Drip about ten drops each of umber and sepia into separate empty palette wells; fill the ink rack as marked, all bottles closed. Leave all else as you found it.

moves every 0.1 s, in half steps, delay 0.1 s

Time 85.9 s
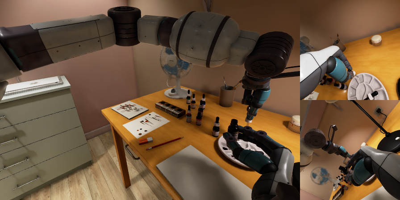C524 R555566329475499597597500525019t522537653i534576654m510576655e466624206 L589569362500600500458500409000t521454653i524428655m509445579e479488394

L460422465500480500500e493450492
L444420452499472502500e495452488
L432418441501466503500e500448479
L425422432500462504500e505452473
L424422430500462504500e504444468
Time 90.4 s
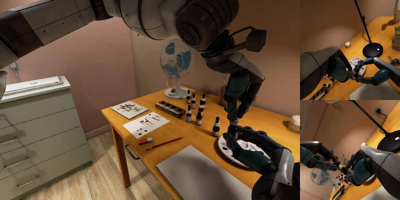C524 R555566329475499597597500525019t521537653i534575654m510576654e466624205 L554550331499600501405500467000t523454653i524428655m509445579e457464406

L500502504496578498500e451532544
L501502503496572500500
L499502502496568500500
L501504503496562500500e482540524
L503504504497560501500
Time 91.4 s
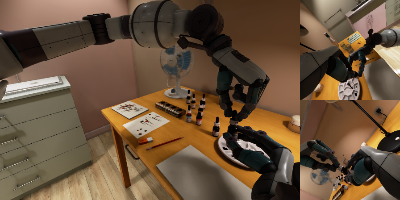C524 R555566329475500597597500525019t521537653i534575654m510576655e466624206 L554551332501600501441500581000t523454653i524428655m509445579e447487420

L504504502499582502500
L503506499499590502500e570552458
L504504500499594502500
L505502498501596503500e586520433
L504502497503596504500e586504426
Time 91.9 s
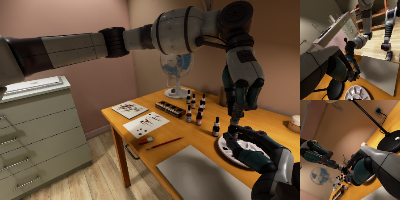C524 R555566329475500597597501525019t521537653i534575654m510576654e466624206 L555551332502600499517500599000t522453653i524427655m509445579e462502412

L504502497503594504500e580484423
L504502497501588503500
L501502498502580501500e560486435
L501502498504562502500e541478449
L501502498504542502500e526476464
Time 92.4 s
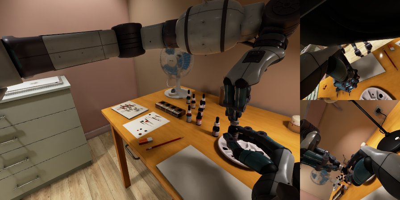C524 R555566329475499597597501525019t521537653i534575654m510576655e466624206 L555551332501600499582500557000t522453653i524427655m509445579e480501395

L501502498504522502500
hold
hold
hold
L500502500500496500500t499496499i501505499
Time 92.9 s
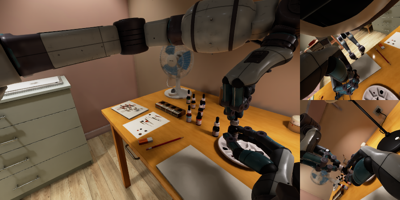C524 R555566329475499597597501525019t521537653i534575654m510576655e466624206 L555551332500600500589500545000t522453653i524427655m509445579e484497390

Rt505534488m498483493 L498502499500492500500t499498499i500502499
Lt500501500i500500499
L500502500i500500499
L500502500499498502500t500501500i500499500
L500500500499496502500t500501500
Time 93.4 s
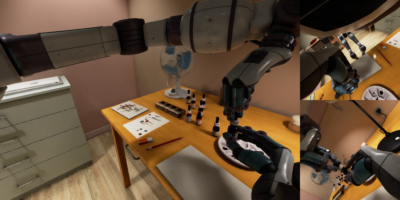C524 R555566329475499597597500525019t522537653i534575654m509575655e466624206 L555551332500600500588500548000t521454653i524425654m509445579e483498391

L500500500500486500500t500502500i500498500
L500500500500474500500t500508500i499494500m500500502
L500502500500452500500t500512500i498489500e473502533
L500502500500430500500i498491500m500501509
L499500502499414502500t500507500i499496500m500500507e441500563
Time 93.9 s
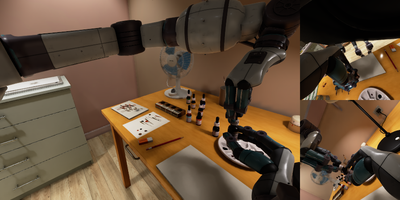C524 R555566329475499597597500525019t522536653i534575654m509575655e466624206 L556552332500600501572500570012t521463653i523417655m509445581e480498394

L499500502499404502500i500501500m500500508e425490571
L498502499498400499500m499499504
L498504499498400499500e416480568
L497506501498402499500m500500502e416464559
L498504499498406499500m500500502e426446544
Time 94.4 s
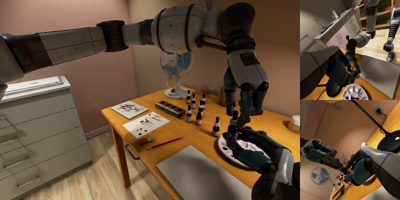C524 R555566329475499597597500525019t522536653i534575654m509575655e466624205 L555553332499600502491498600017t521468653i523416655m508445590e462495411

L497502496496414498500
L499502497497424496500m500500502e449426515
L498504499499432497500
L498502499499438497500m500501501
L498502499499444497500e485404474
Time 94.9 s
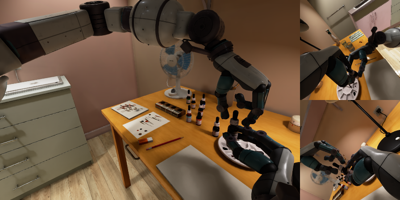C524 R555566329475499597597500525019t522536653i534575654m509575655e466624206 L555554332499600500427499569016t521468653i523416655m509445593e448477417

L498502499500446500500
L498502499502446501500e502448476
L498504499502444501500e506502497
L501506503501442498500e509538512
L501504503501440498500e520560513
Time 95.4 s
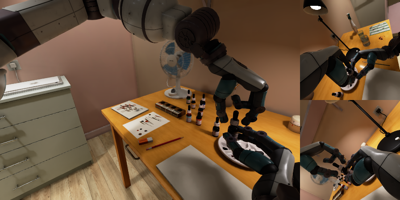C524 R555566329475499597597500525019t522536653i534575654m509575655e466624206 L555554331499600500403499524016t521468653i523416655m509446593e447462411

L499502502502430501500e535552498
L500502500504418502500
L501502498504408500500
L499502497504402500500e575476433
L500502500504402502500
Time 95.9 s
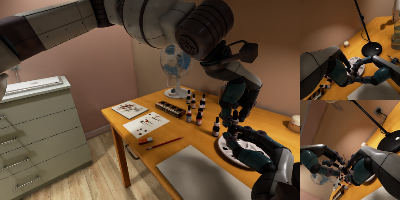C524 R555566329475499597597500525019t522536653i534575654m509575655e466624206 L555555332500600499412499453016t521468653i523416655m509446593e457470408

L500500500504402502500e579486420
L499502497503400504500e579494417
L499502497504400505500e570488417
L499502497504406505500e561496424
L499498497503416504500
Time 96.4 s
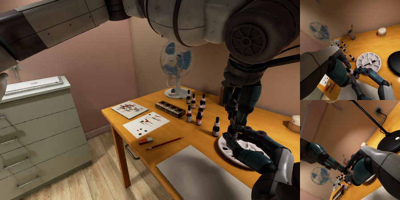C524 R555566329475499597597500525019t522536653i534575654m509575655e466624206 L555555332501600499484499401016t521468653i523416655m509446593e476467390

L497500496503434504500e534502455
L498502499503454504500e522480455
L499500497501476503500e512474465
hold
hold
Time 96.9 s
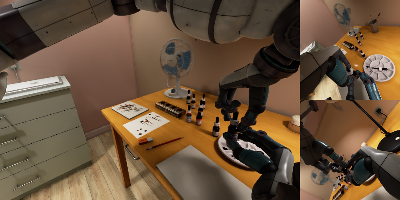C524 R555566329475499597597500525019t522536653i534575654m509575655e466624206 L555555331500600500528500404016t521468653i523416655m509446593e483465378

hold
Rt503534487 L498496504500504500500
L498494504500508500500t500497500i500503500
L496494503t500496500i500504500
hold
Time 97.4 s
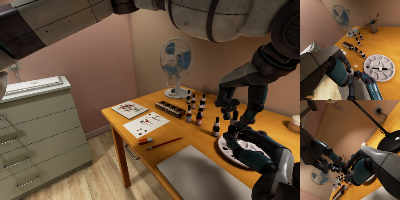C524 R555566329475499597597500525019t521536653i534575654m509576655e466624206 L555555332500600500525500403014t521466653i523418655m509446593e483464378

Lt500497500i500504500
Lt500497500i500504500
Lt500497500i501504500
L500500500500502500500t500502500i501504500
L500500500500512500500i501504500
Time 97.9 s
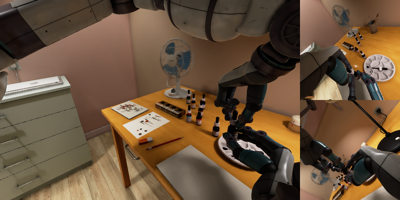C524 R555566329475499597597500525019t521536653i534575654m509576655e466624206 L554554332500600500525500403008t521463653i523423655m508446593e482464379

L502500501500526500500i500504500
L502500501500546500500i500504500
L500500500500564500500t500496499i500503499e469484533
L500500500499580497500t501487497i502511496m500500497
L501500498499588497500t502478494i504519492m500501496e450510568
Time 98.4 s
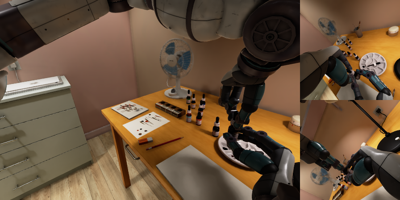C524 R555566329475499597597500525019t521537653i534575654m509576655e466624205 L555554332499600500485500401008t522465653i524427655m508446593e478462383

L502498501498590499500t502478493i504521491e442528582
L504500502498592499500t501478494i503521492m500500496
L503500499496592498500m500500496e428520579
L501498498496592498500m500500496
L499498497496592498500t502479493m500500496e429528568
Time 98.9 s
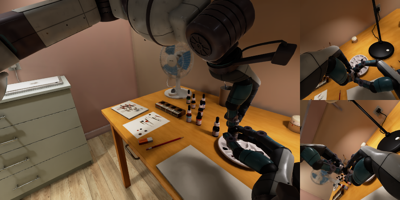C524 R555566329475499597597500525019t521536653i534575654m509576655e466624206 L555555332499600501416500446004t521461653i524428654m509446586e463466401

L500500500496590498500e434528560
L500500500496582498500i504522491m500500496
L501500498496574500500e457524538
L501500498496568500500t502480494m500499497
L501500498496564500500
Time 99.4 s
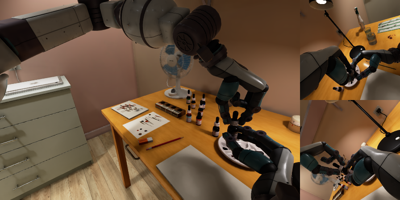C524 R555566329475499597597500525019t521536653i534575654m509576655e466624206 L555555332500600502402499520004t521461653i524427654m509446581e449472414

L501500498496562500500e490538518
L501500498496562500500m500499498e497558519
L501500498497564501500e508602518
Ri497485495m498483492 L500500500499566502500e521626511
L501500503500488500500e498474495
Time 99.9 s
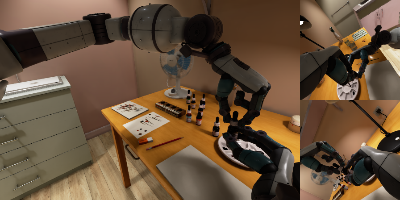C524 R555566329475499597597500525019t521536653i534575654m510576655e466624206 L555555331501600501425500566005t523462653i524428654m509445579e448487419

R500498500 L500498500
hold
hold
hold
Rt504526492i498489496m500487494 L503502504500498500500
